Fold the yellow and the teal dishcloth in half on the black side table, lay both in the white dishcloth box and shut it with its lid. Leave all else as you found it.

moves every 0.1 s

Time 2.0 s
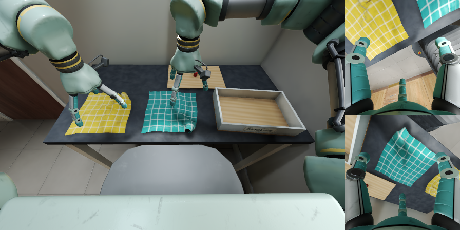C554 R510579338500600500400500499142t500418647i571541647m429541647e579516318 L437582319500600500600500501142t500582647i571459647m429459647e376537291

hold
hold
hold
hold
hold
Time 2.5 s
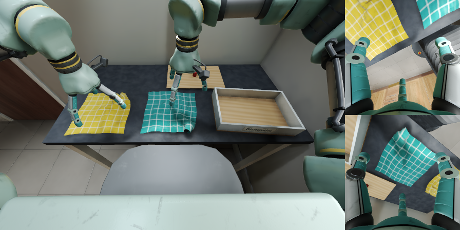C554 R509579338500600500400500499142t500418647i571541647m429541647e577516318 L436582319500600500600500501142t500582647i571459647m429459647e374537290

hold
L502498499
hold
hold
hold
R502500501500497500500t500506500i495497500m505497500 L502500502500498500500t500494500i495503500m505503500
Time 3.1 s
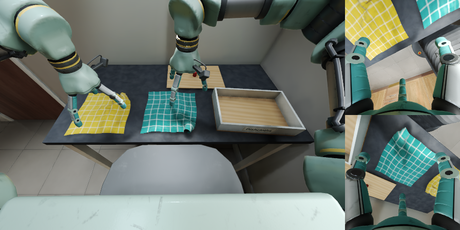C554 R509579338500600500400500499142t500418647i571541647m429541647e577516318 L436582319500600500600500501142t500582647i571459647m429459647e374537290

R504502504500492500500t500512500i490494500m510494500 L505501507500496500500t500488500i489506500m511506500
R507504507500486500500t500511500i490494500m510494500 L508503513500492500500t500489500i490506500m510506500
R509506510500482500500t500509499i491495499m509495499 L510505518500489500500t500491500i491505500m509505500
R511507513500478500500t500506500i491495500m509495500 L512506522500486500500t500494500i490506500m510506500
R511508514500476500500t500505500i490495500m510495500 L513507524500485500500t500495500i490506500m510506500
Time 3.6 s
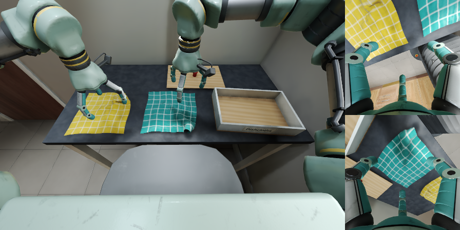C554 R512582341500600500402500478112t500434647i555532647m445532647e578517318 L439584325500600500599500514111t500566647i554469647m446469647e377538294

R511508515500475500500t500506500i490494500m510494500 L513507525501485500500t500495500i491505500m509505500
R511508514500475500500t500507500i490494500m510494500 L513507525501485500500t500493500i490506500m510506500
R511508514500475501500t500508500i490494500m510494500 L513506525501485501500t500492500i490506500m510506500
R512508514501474501500t500508500i490494500m510494500 L513506525500485501500t500492500i490506500m510506500
R512508514501474500500t500508500i490494500m510494500 L513507525500485500500t500491500i490506500m510506500
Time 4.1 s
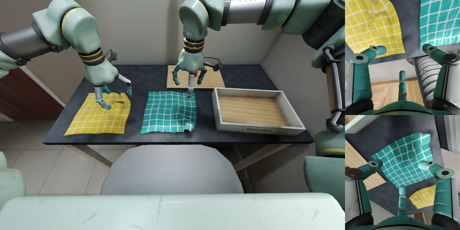C554 R516585347500600500415500447081t500446647i539523647m461523647e579519318 L444587335500600500594500533082t500555647i540477647m460477647e383540300

R512508515501474500500t500508500i490494500m510494500 L513507525500485500500t500491500i490506500m510506500
R511508515500475500500t500508500i495497500m505497500 L513507525501485500500t500492500i495503500m505503500
R511508514500475500500t500511500i495497500m505497500 L513507525501485500500t500489500i495503500m505503500
R511508514500475500500t500512500i496498500 L512507525501485500500t500488500i496502500m504502500
R511508514500474500500t500501499i498499499m502499499 L513507524500485500500t500499499i497501499m503501499
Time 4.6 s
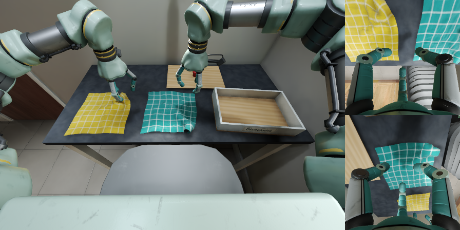C554 R520589353500600500438500421057t500461647i530518647m469518647e580521318 L448590345500600500586500552057t500539647i530482647m470482647e390542306

R511508515500474500500t500508498i487492496m513492496 L513506525500485500500t500491498i487508496m513508496
R511508514500474500500t500504500i499500500m501499500 L513507525500485500500t500495500i499500500m501500500
R511508514501475500500i502501501m498501501 L513507525501485500500t500489498i490506497m510506497
R511508514501475500500t500501501 L512507524501485500500t500500501i505497502m495497502
R511508515501475500500 L512507524501485500500i505497501m495497501
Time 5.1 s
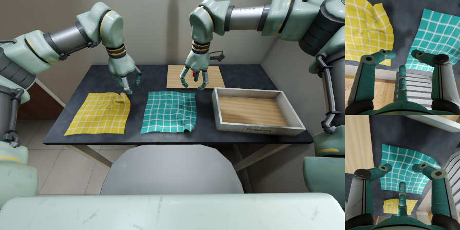C554 R524593359500600500468500405051t500465647i529517647m471516647e581523319 L453594355500600500573500568043t500532646i525486646m475486646e397544312

R511508515500474500500t500501500 L512506525500485500500t500503501
R511508515500474500500 L512507525500485500500
R511508514500474500500 L513507525500485501500
R511508514500475500500 L513507525501485501500
R511508514500475500500 L513507525501485500500
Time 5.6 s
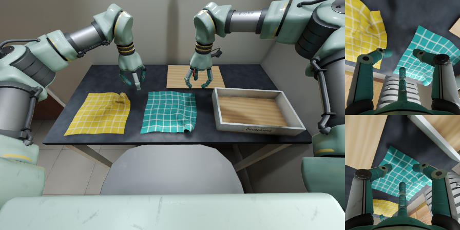C555 R528596365500600500499500400052t500466647i529517647m471517647e581525319 L457596364500600499560501580052t500534647i529483646m471483646e406546317

R510508514500475500500 L512507524501485500500
R510508513501476500500 L511506523500486500500
R508506511501480500500 L510505519500488500500
R507504508501484500500 L507504515500490500500
R505502505500490500500 L505502509501494500500
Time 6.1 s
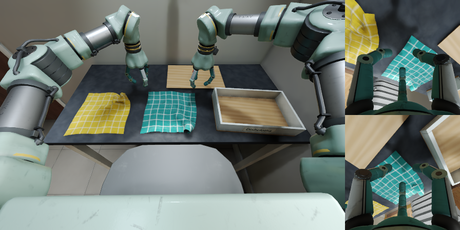C555 R531599370500600500530500405052t500466647i529517647m471517647e580527320 L461599373500600499544501590052t500534647i529483646m471483646e415548320

hold
hold
hold
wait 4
R499498497 L500497498
hold
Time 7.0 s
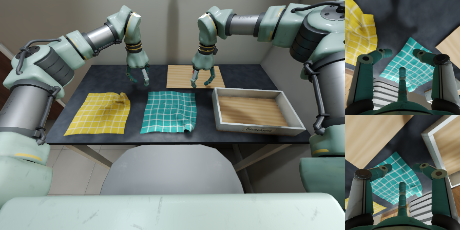C555 R532599371500600500533500405052t500466647i529517647m471517647e580527320 L462600374500600500542500591052t500534647i529483646m471483646e416548321

hold
L500498498
hold
R501498499
hold
R500499499 L500500498
R500507498499500500500 L500507498499500500500e505509503
R499516498498500500500 L501516498498500501500e509515503
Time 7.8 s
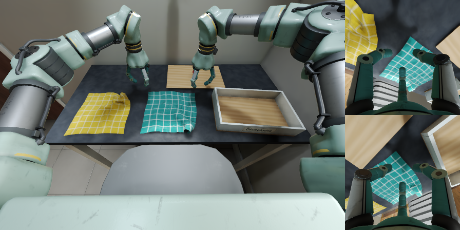C554 R532599371500600500533500405052t500466647i529517647m471517647e580527320 L462600374500600500542500591052t500534647i529483646m471483646e416548321

R499530498496500499500 L502530498496500502500
R499540499495500499500 L503540498495500502500
R500547498495500499500 L504547498495500502500
R500548498496500499500 L503548498496500502500
R500541498 L502541498
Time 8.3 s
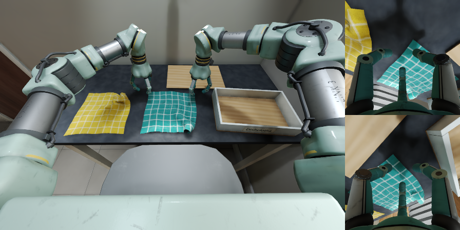C555 R531614370501600494533493406052t500466647i529517647m471517647e577537323 L463615374498600494542507590052t500534647i529483646m471483646e420557322

R500532498 L501532498
R500522498 L500522498
R500515498 L500515498500500500500
hold
hold
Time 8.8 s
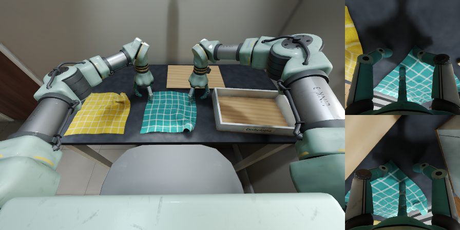C555 R531624370502600493533492406052t500466647i529517647m471517647e575543324 L463625373497600493542508590052t500534647i529483646m471483646e422563321

L500500499
R500499499
hold
R500499499
hold
R500500499 L500500499
R500501499
L500501499
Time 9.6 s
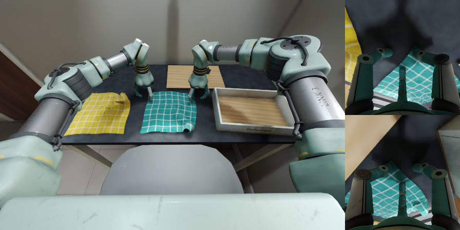C554 R531625370502600493533493406051t500466646i529517647m471517647e575544324 L463625374497600493542508590051t500533646i529483646m471483646e422563322

hold
hold
R500501498 Lt500502501
L500502498
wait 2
R499501497t500503501i496498500m504498500 L501502497t500497500i497502500m503502500
R497501495t500511500i490494500m511494500 L502502495t500489500i490506500m510506500
R496502493t500512500i489494500 L503502493t500489500i490506500m510506500
R496502492t500505499i496497499m504498499 L503502492t500498500i498501500m502501500
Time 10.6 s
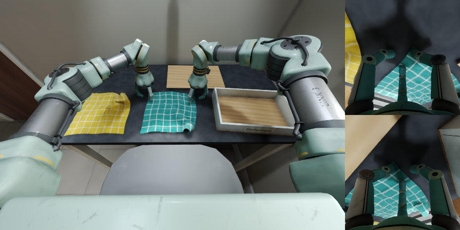C554 R531625370502600494533494406039t500471647i523513647m477513647e575544324 L464625374497600494542507591040t500529647i524486647m476486647e421564321

R497502492t500516494i483490492m517490492 L503503491t500489496i489506495m511506495
R497502493t500505498i495497498m505497498 L503503492t500499500i497502500m503502500
R497501494t500514494i483491491m517491491 L503502493t500490497i489506496m511506496
R497499496t500520489i476486482m524486482 L503501493t500481491i479512487m521512487
R497499496t500523487i473485479m527485479 Lt500500501i502499502m498499502
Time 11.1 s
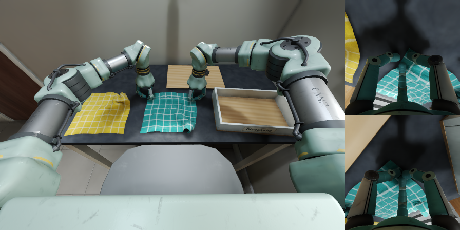C555 R529626368502600493533493406000t500490640i506501639m494502639e575544324 L465626371497600493542507591007t500515643i508495641m492495641e421564321

Rt500513493i481491487m518491487 Lt500501502i500500502m500500502
Rt500489507i512509508m488509508 Lt500493498i489505495m511505495
Lt500487494i481511488m519511488
Lt500493497i491505495m509505495
Rt500493503 L500499498t500510505i512492506m488492506
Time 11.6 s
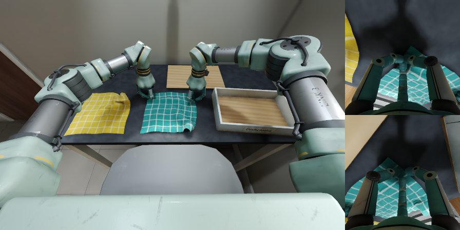C554 R529626368502600493533493406015t500486644i514507645m486508645e575544324 L465626371497600493542508590000t500510642i506499641m495499641e421564321

Rt500492503
Rt500492503 Li510493504
Rt500491503 Lt500508503
Lt500509503m497497501
R500499499t500491503 L500499499t500509503m497497500
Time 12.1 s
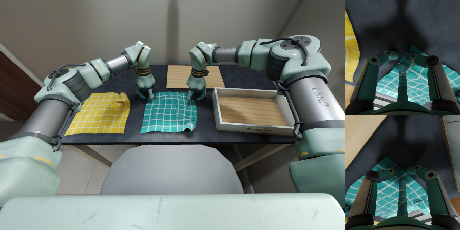C554 R529625368502600493533493406022t500483646i517509647m483510647e575544325 L465626371497600493542508590019t500515645i517491646m484492646e421564322

Lt500509503
Rt500491503 Lt500509504m498498501
L500500500t500509503m500500501
Lt500509503m501501500
Lt500508503
Rt500503501i495498500m504497500 L501500499t500499501i496502500m505503499
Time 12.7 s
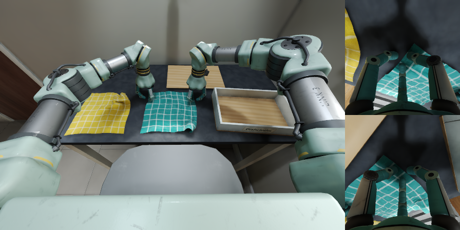C554 R529625368502600493533493406024t500479647i517509647m483510647e575544325 L465625371497600493542508590024t500519646i517490646m482490647e421564322

R498500498t500505500 L503500498t500497501
R497500497t500506500i495498500m504497500 L504500497t500496501i496502500
R496501495t500506500i495497500m505498500 L504500495t500496500i496502500m504502500
R496501494t500506500i495497500m505498500 L504500493t500495500i496502500
R497501493t500506500i495497500m505497500 L504500493t500495500i496502500m503502500
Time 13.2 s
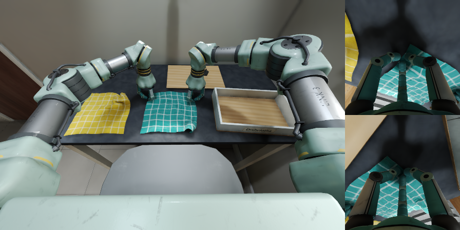C555 R528625367502600493533493406008t500487647i509506647m490506647e575543324 L466625370497600493542507590010t500513647i511494647m489493646e421564321

R497501493t500507499i495497499m505497499 L503500494t500495500i496503500m504502500
Rt500507499i495497500m505497500 L502500495t500495500i496503500m504502500
Rt500507499i495497500m505497500 L502500496t500495500i495503500m504502500
R499500497t500506500i495497500m505497500 Lt500495500i495502500m504503500
Rt500501499i494496499m507496499 Lt500494499i495503499m504503500
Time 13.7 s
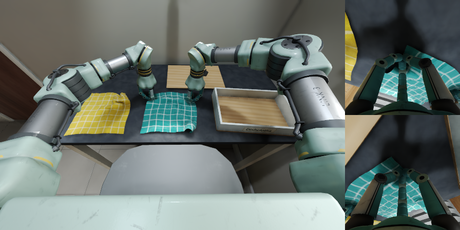C555 R527625366502600493532493406000t500492648i506503649m493504649e575543324 L467625369497600493542507590000t500508648i507496648m493496647e421564321

Rt500506497i492496496m508496496 Lt500493499i494504499m505503500
Rt500512494i485492491m514492491 Lt500493499i493504499m506504499
Rt500517491i480489486m519490486 Lt500496498i495503498
R500501498t500517491i479489485m520489485 L500502497t500490495i488507493m511507494
Lt500484492i481511488m518510489
Lt500481490i477513484m521512485
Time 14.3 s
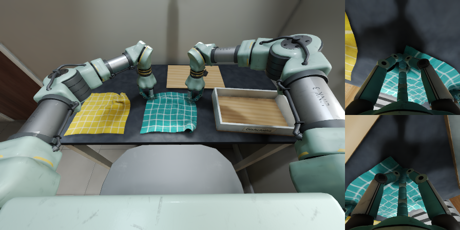C554 R527625366502600493533493406000t500493647i506502649m495503648e575543324 L467625369497600493542507590000t500506648i506497649m494497649e420564321

hold
R499498497 L500498496
R500492496 L500493495
R500484495 L500485494
R500474494 L499475494
R500470494m520488486 L499470494i478513484
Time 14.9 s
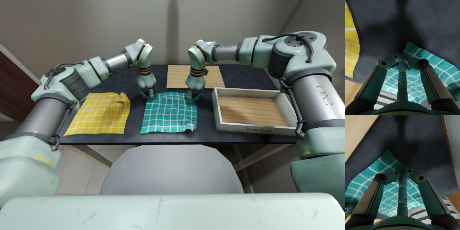C555 R527622365502600493533493406000t500494647i506503649m495503648e576541324 L467622368497600493542508590000t500506648i505496649m495497649e420562321

R500472494 L500472494
R500479495 L500479495
Rt500507497i492496495m507496495 L500487497
Lt500498498i498502497m502501498
Rt500507497
